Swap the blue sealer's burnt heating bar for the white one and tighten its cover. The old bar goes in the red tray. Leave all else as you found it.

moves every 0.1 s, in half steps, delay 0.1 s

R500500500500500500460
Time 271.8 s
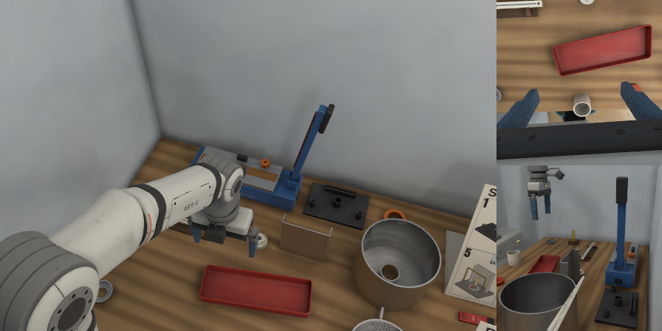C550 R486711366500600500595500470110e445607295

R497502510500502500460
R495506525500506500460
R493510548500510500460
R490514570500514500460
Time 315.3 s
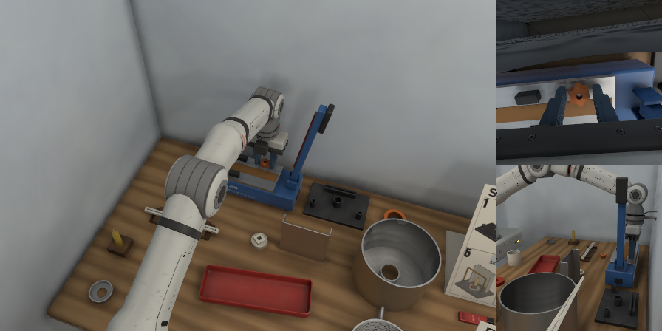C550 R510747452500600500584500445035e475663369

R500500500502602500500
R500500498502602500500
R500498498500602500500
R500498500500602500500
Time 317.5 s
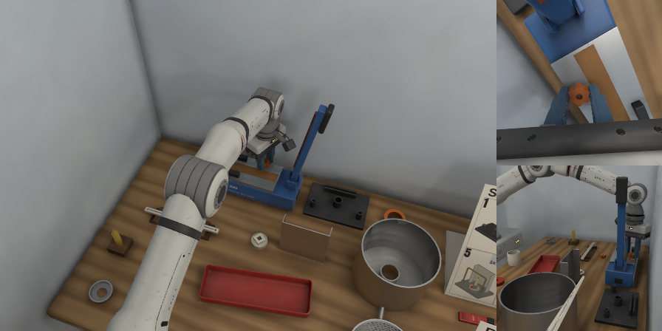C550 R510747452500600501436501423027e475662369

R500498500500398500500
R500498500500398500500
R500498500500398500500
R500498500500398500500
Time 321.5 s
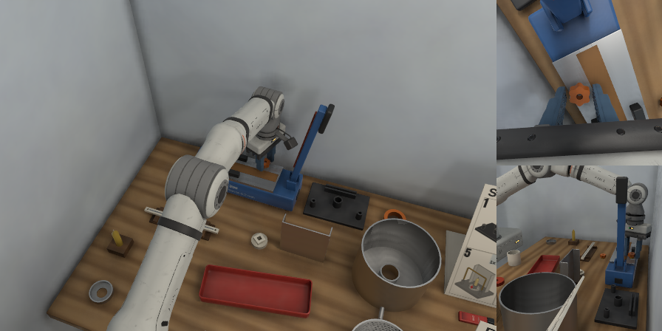C550 R510747452500600500429500429035e475663369

hold
R500500498500500500465
hold
hold
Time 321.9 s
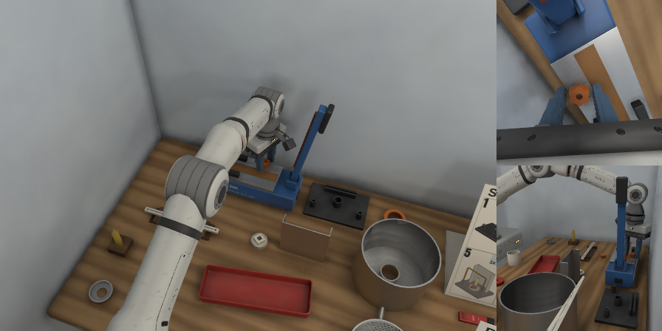C550 R510747452500600500429500430035e475663369

hold
hold
hold
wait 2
R500500500500458500500
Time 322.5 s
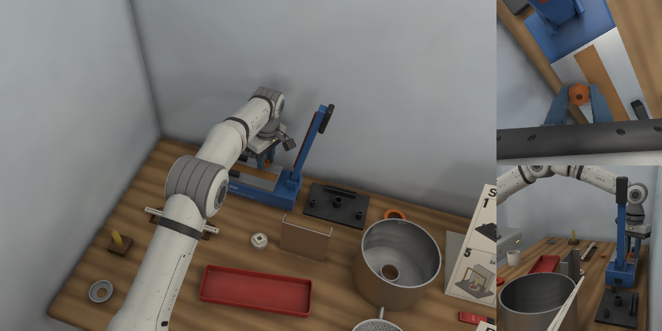C550 R510747452500600500429500430027e475663369

R500500500500416500500
R500500500500398500500
R500500500500398500500
R500500500500398500500
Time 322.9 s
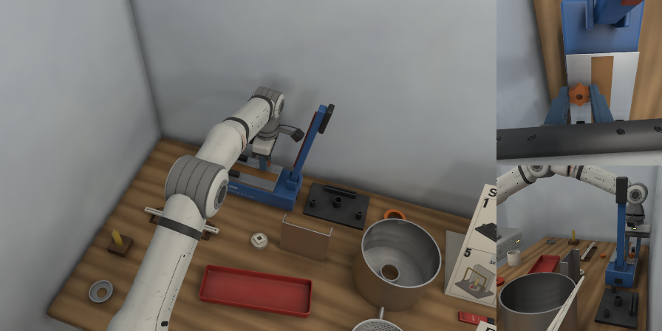C550 R510747452500600500486500401027e475663369

R498500500500398500500
R500500500500398500500
R500500498500398500500
R500500498500398500500
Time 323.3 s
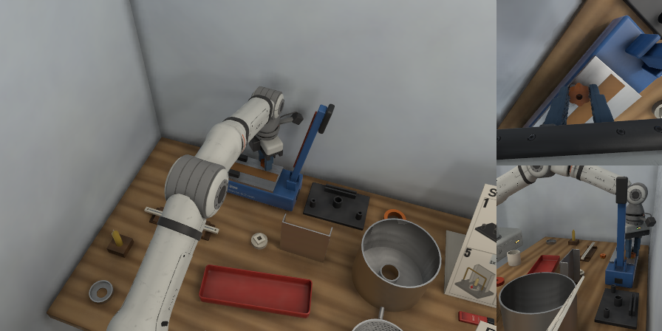C550 R510747452501600500556500417027e475663369

R500500498500398500500
R500500498500396500500
R500500498500396500500
R500500498500398500500
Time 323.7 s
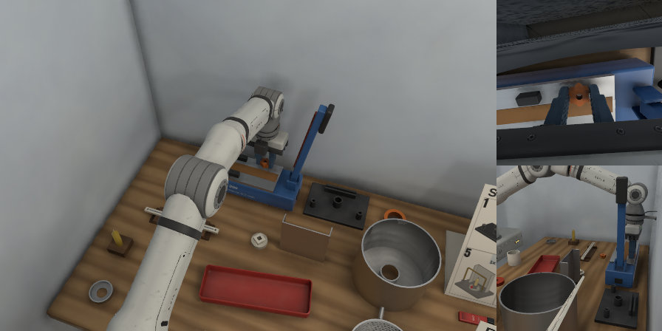C550 R510747452501600501597500477027e475663369

R500500498500398500500
R500500498500398500500
R500500498500400500500
R500500498500414500500
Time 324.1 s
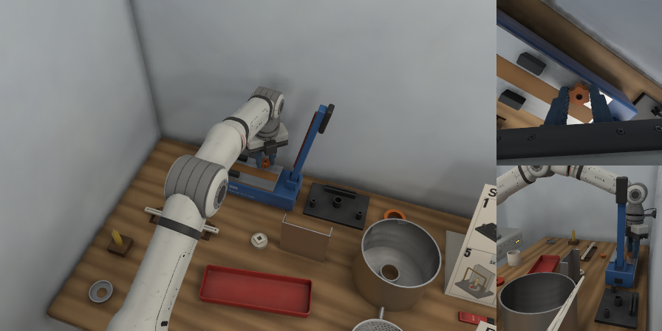C550 R510747452500600501588499548027e475663369

R502500498500434500510
R502500498500462500508
hold
hold
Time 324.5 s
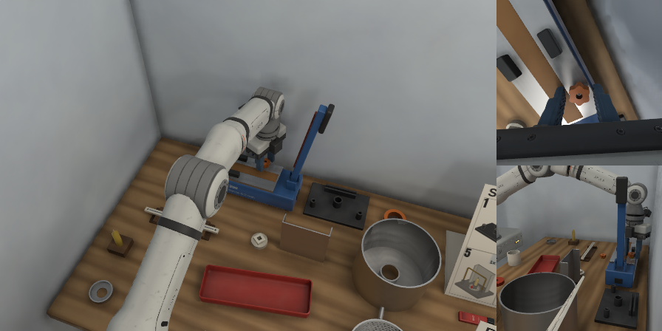C550 R510747452500600501569499573036e475662369

R498498500500508500500
R500498500500542500500
R500498500500578500500
R500500500500598500500
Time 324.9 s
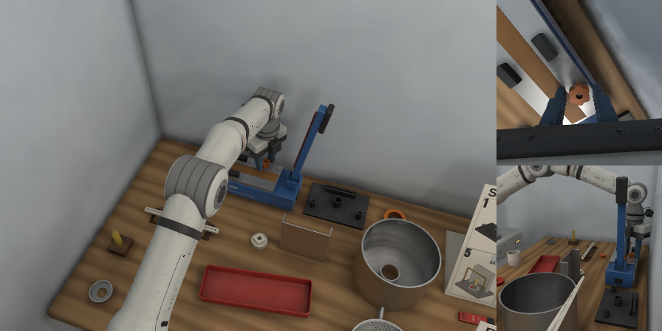C550 R510747452500600501586499550035e475662369

R500500500500602500500
R500500500500602500500
R500500500500602500500
R500500500500604500500
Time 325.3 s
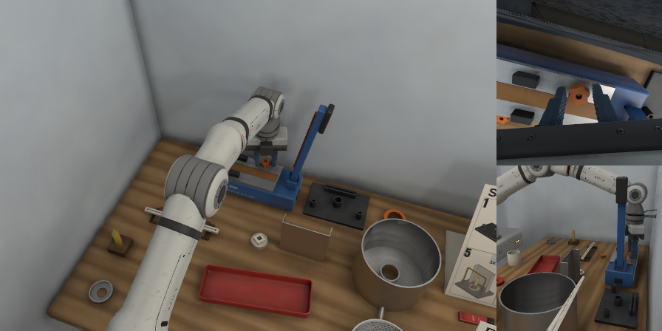C550 R510747452501600501598500480035e475663369

R500498500500604500500
R500498498500602502500
R500500498500602502500
R500500500500602500500
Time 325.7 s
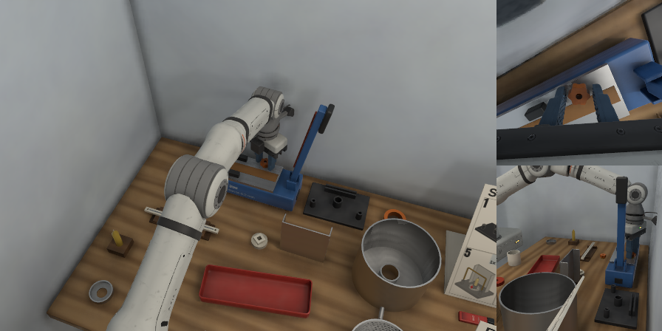C550 R510747452500600501558500419035e475663369

R500500500500602500500
R498498500500602500500
R500498500500602500500
R500500500500602500500
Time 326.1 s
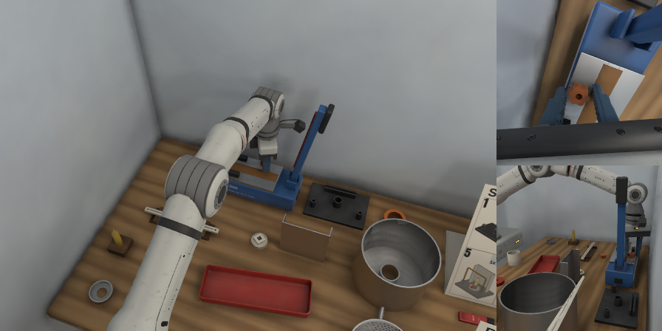C550 R510746452500600500489500401035e475663369

R500500500500600500500
R500500498500586500500
R500500500500566500500
R500500500500538500500
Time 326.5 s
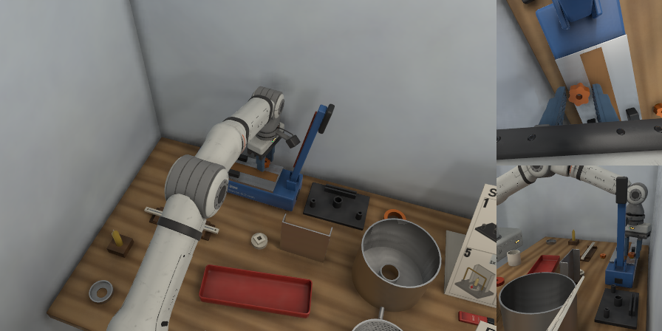C550 R510747452500600500433500425035e475663369

hold
hold
R500498500500498500465
hold
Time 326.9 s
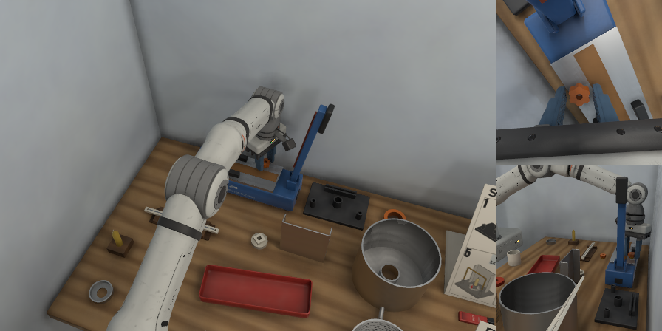C550 R510747452500600500429500430035e475663369

hold
hold
hold
hold
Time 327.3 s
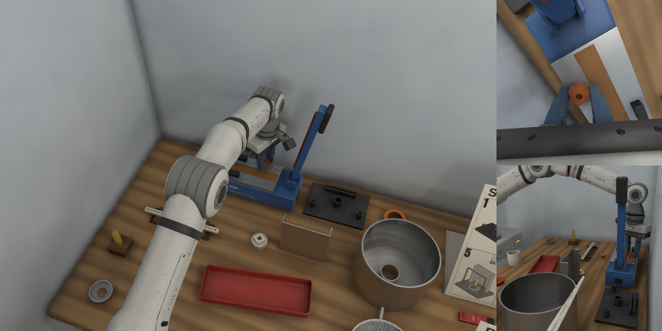C550 R510747452500600500429500429027e475663369

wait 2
R500500500500460500500
R500500500500418500500
R500500500502398500500
R500500500500398500500
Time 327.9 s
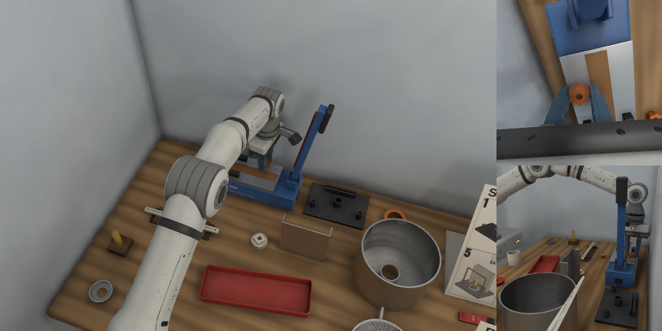C550 R510747452500600500468500405027e475663369

R500500500500398500500
R500500500500398500500
R500500500500398500500
R500500500500398500500
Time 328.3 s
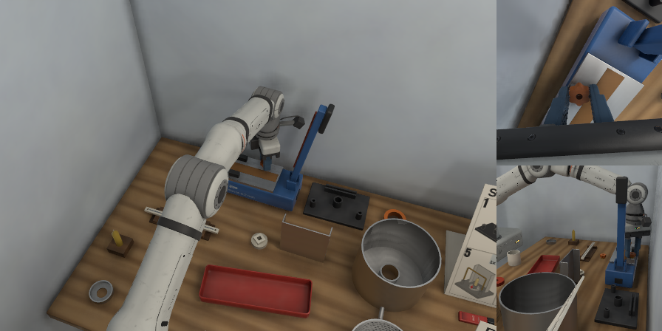C550 R510747452500600500540500408027e475663369

R500500500500398500500
R500500500500398500500
R500500500500396500500
R500500498500396500500
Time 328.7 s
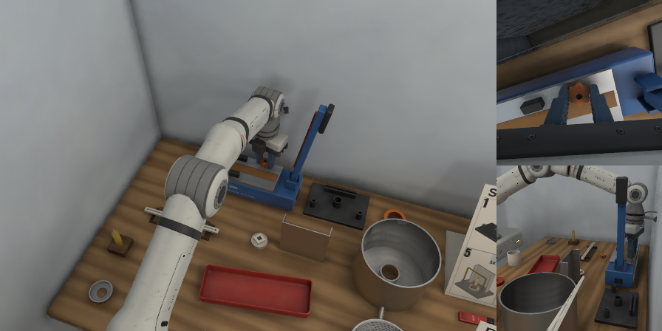C550 R510746452500600500591500459027e475663369

R500500498500398500500
R500500498500398500500
R500500498500398500500
R500500498500400500500
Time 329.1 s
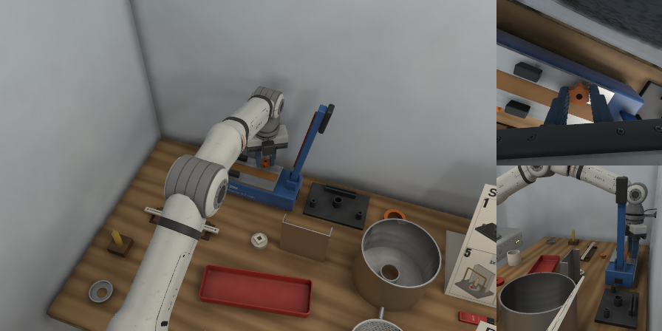C550 R510746452500600501595499531027e475662369

R500500500500414500500
R500500500500434500510
R500500500500462500508
hold
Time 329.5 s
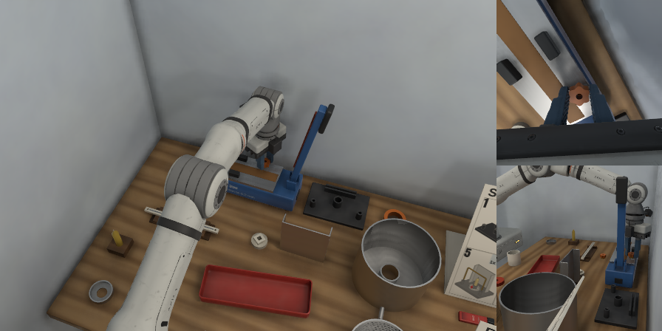C550 R510746452500600500570499572032e475663369

hold
R500498498500508500500
R500498498500542500500
R500498500500578500500
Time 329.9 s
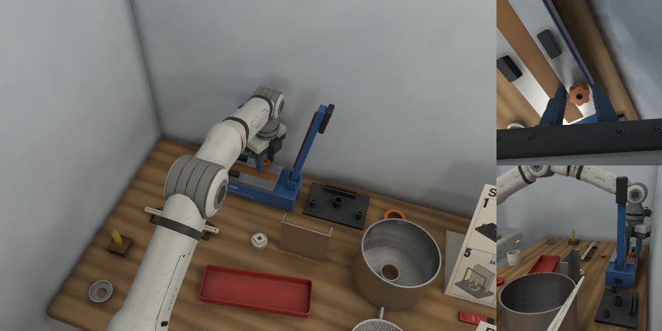C550 R510746452500600500577499564035e475662369

R500500500500598500500
R500500500500602500500
R500500500500602500500
R500498500500602500500
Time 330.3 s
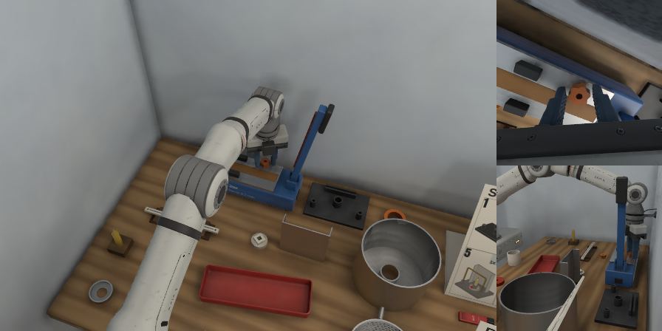C550 R510746452500600500600500498035e475663369

R500500500500604500500
R500500500500604500500
R500500500500602500500
R500498498500602500500
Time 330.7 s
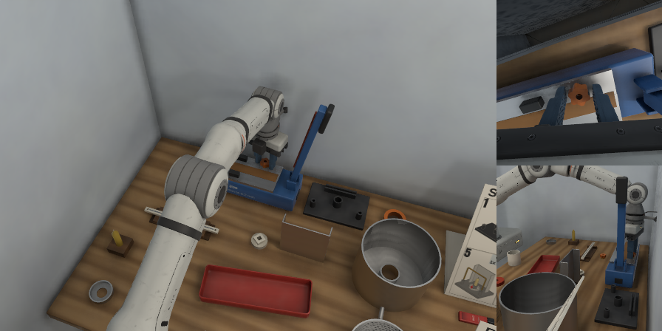C550 R510747452500600500572500431035e475663369

R500498498500602500500
R500500500502602500500
R500500500502602500500
R500500500500602500500
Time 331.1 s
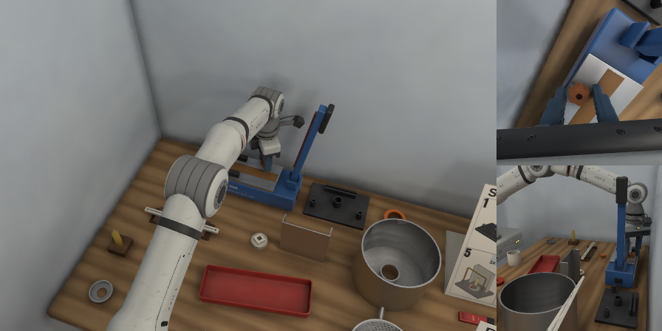C550 R510747452501600501507501400035e475662369

R500498500500602500500
R500500500500600500500
R500498500500586500500
R500500498500566500500
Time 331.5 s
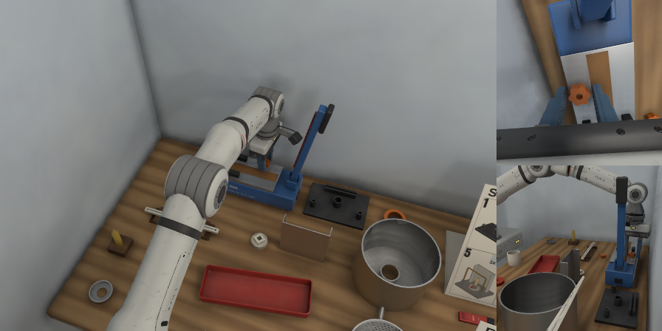C550 R510746452500600500442500419035e475663369

R500500500500538500500
hold
hold
R500500500500498500465
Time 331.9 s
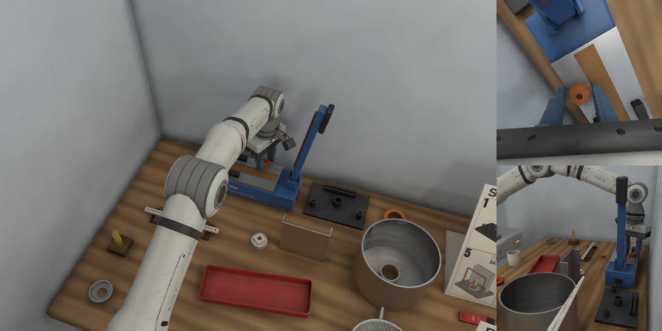C550 R510746452500600500429500430035e475663369

hold
hold
hold
R500500500500494500500
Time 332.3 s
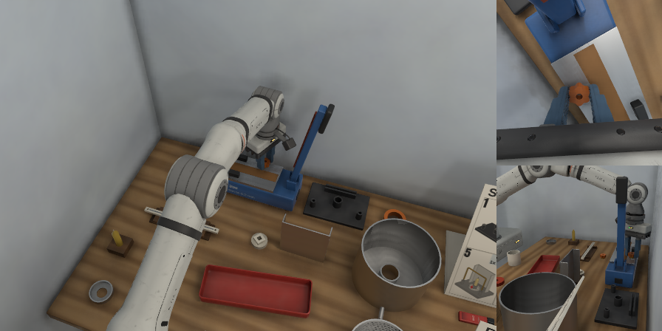C550 R510746452500600500429500429027e475663369

R500500500500456500500
R500500500500416500500
R500500500500394500500
R500500500500392500500
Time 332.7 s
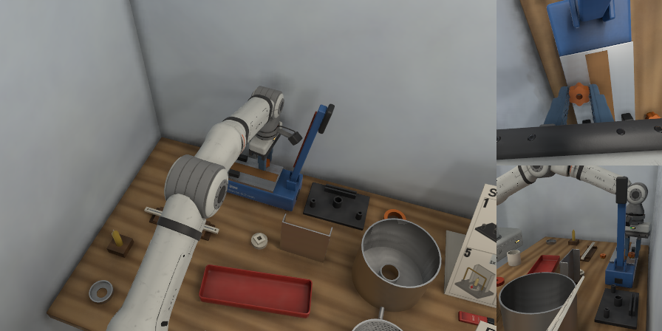C550 R510746452501600500471500404027e475663369

R500500500500390500500
R500500500500390500500
R500500500500390500500
R500500500500390500500
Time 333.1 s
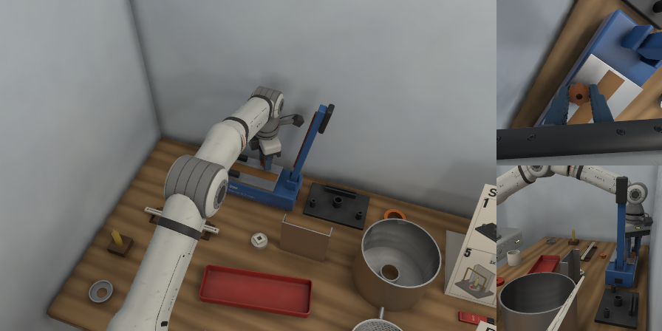C550 R510746452501600500548500412027e475663369

R500500500500390500500
R500500500500390500500
R500500500500392500500
R500500500500392500500
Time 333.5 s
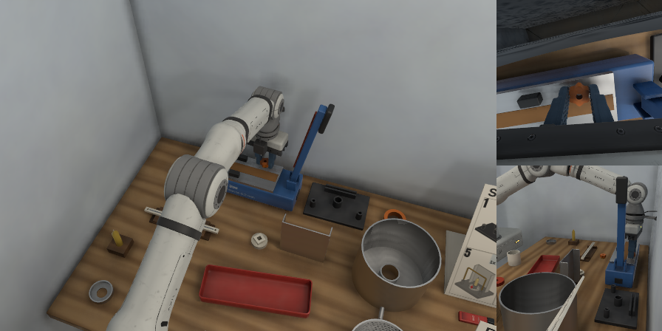C550 R510746452500600501596500472027e475662369

R500500500500390500500
R500500500500392500500
R500500500500408500500
R500500500500430500510
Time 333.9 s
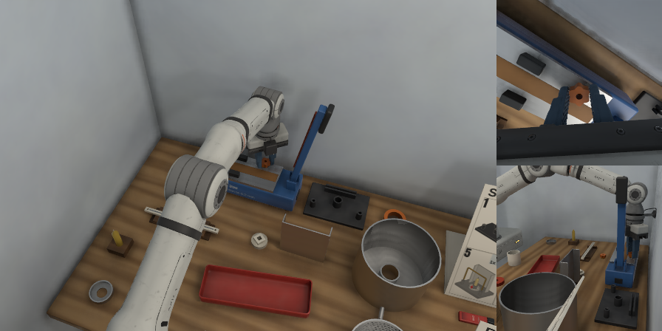C550 R510746452500600501590499544027e475662369

R500500500500460500508
hold
hold
R500498498500508500500
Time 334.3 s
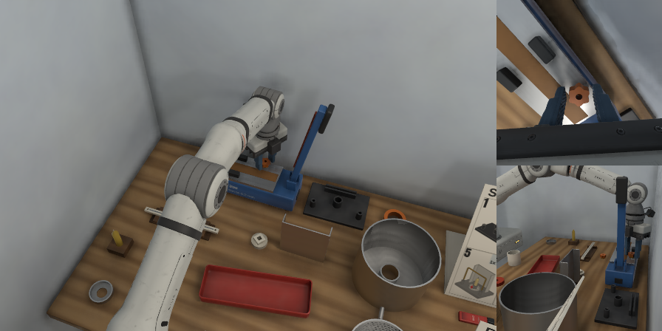C550 R510746452500600501581500559035e475663369

R500498498500542500500
R500498500500580500500
R500500500500602500500
R500500500500606500500
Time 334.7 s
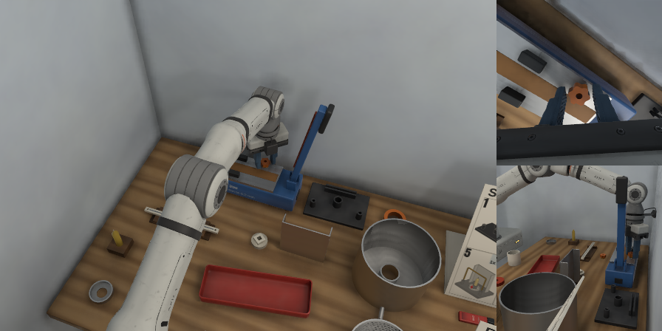C550 R510746452500600501599500515035e475662369

R500500500500606500500
R500498500500604500500
R500500498500604500500
R500500498500606500500
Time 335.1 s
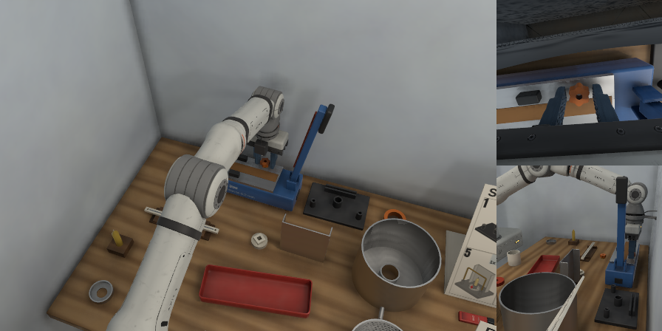C550 R510746452501600500582500443035e475662369

R500500500500606500500
R500498500500602502500
R500498500500588502500
R500498500500568500500
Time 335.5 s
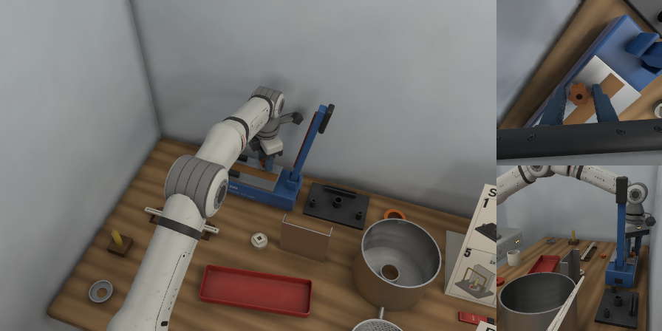C550 R510746452500600500525500403035e475663369

R500500500500538500500
R500500500500514500500
hold
R500500500500500500465
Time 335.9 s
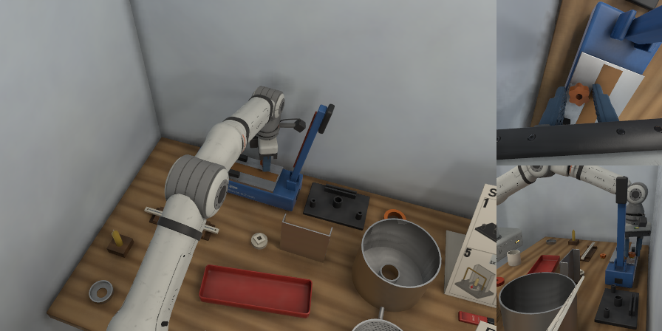C550 R510746452500600500508500400035e475663369

hold
hold
hold
hold
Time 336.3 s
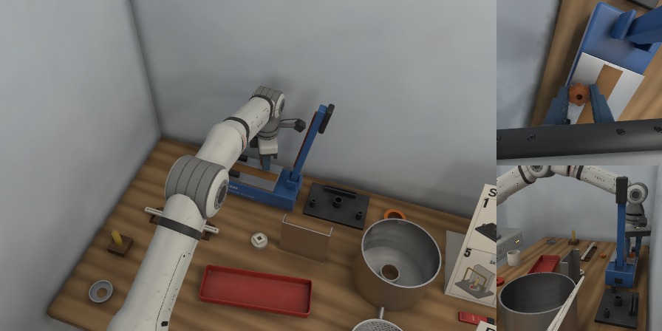C550 R510746452500600500508500400027e475663369

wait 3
R500498500500460500500
R500498500500418500500
R500498498500400500500
R500498498500400500500
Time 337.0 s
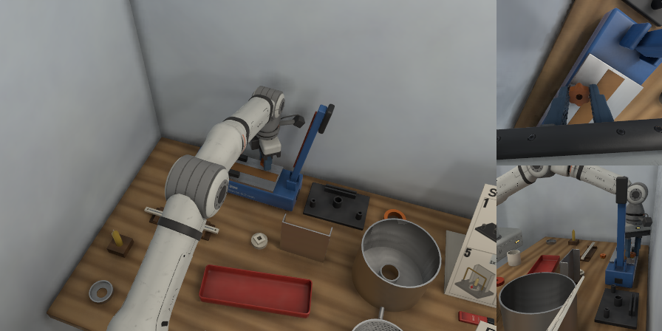C550 R510746452500600500543500410027e475663369

R500498498500400500500
R500498498500400500500
R500498498500400500500
R500498498500400500500
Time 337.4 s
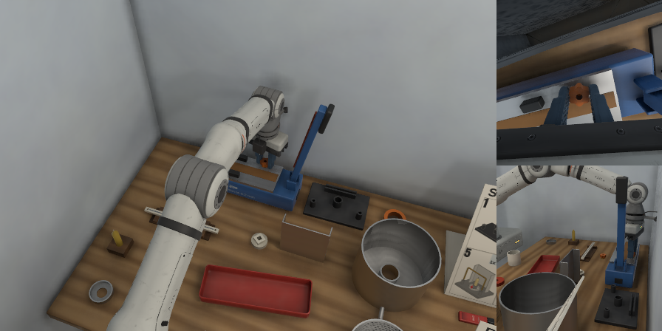C550 R510746452500600500592500461027e475663369

R500498498500398500500
R500498498500402500500
R500498498500416500500
R500500498500436500500
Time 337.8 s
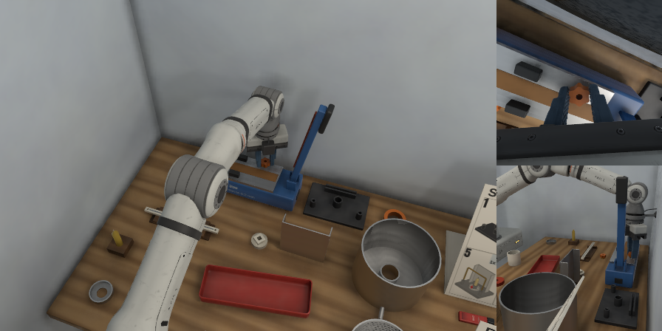C550 R510746452500600500595500530027e475663369

R500500500500464500500
R500500500500486500500
hold
hold
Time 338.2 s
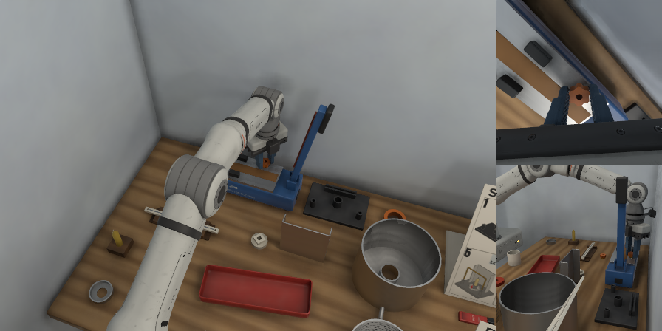C550 R510746452500600500586500551027e475663369

R500486498
R499472496
R496458486500504500500
R488454471500506500500
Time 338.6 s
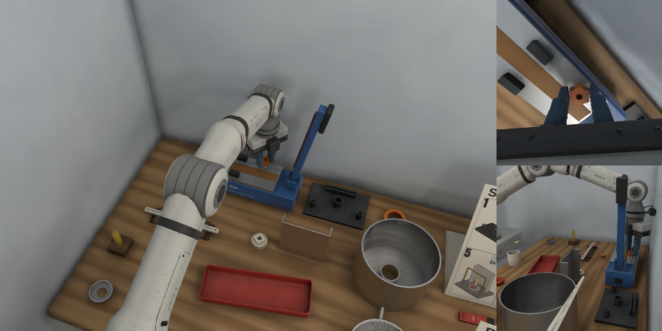C550 R510743451500600500586499551027e474660368

R476458447500508500500
R467466426500512500500
R461488411500514500500
R461514409498512500500
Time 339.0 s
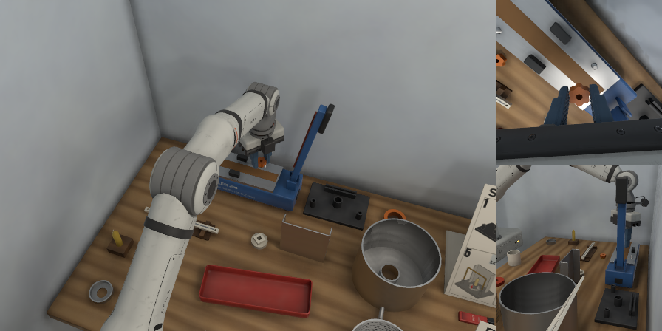C550 R505735440501600501590499544027e470642357

R464544416498508500500
R469566426498506502500
R475582441
R482588456
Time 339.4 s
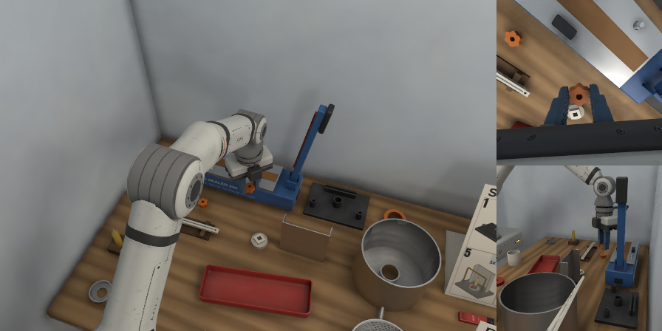C550 R498746423500600500592500539027e467636351

R488586473
R494576487
R499556494
R500538498
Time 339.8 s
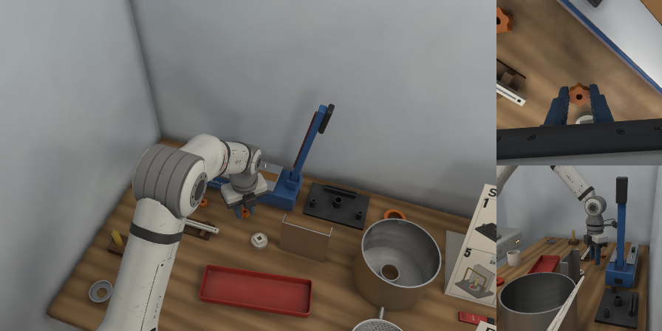C550 R495763418500600500592500539027e469641356

R500518500
hold
R500500500
hold
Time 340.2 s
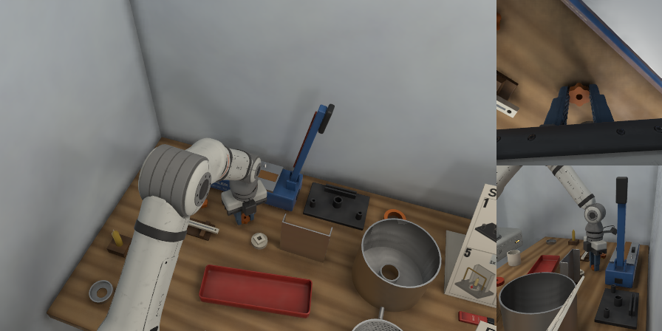C550 R495766418500600500592500539027e470642357

R500500500500500500515
hold
hold
hold
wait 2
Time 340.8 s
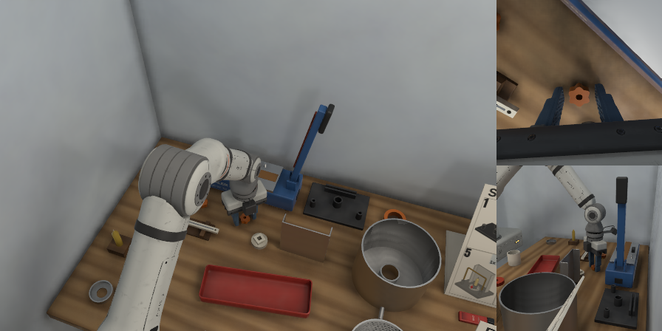C550 R495766418500600500592500539042e470642357

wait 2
R500486500
R500468500500500500540
R498446498500500500540
R496432499500500500540
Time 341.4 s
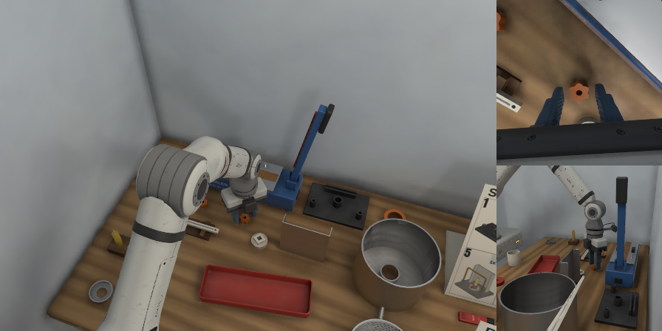C550 R495760418500600500592500539042e469639354

R488416504500500500540
R482406513500500500540
R477414538500500500540
R478434560500500500540
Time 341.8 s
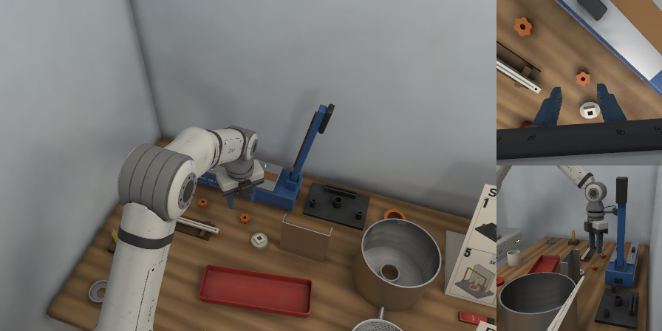C550 R492742421500600501592500539056e464632349

R484458571500498500536
R491476564500494500500
R497486549500472500500
R499494536500450500500
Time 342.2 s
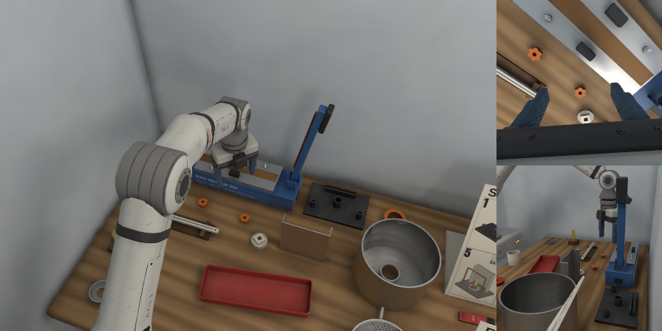C550 R490736434500600500589500547092e463637354

R500494530500438500500
R502494530500434500500
R502494530502434500500
R502496530502438500500
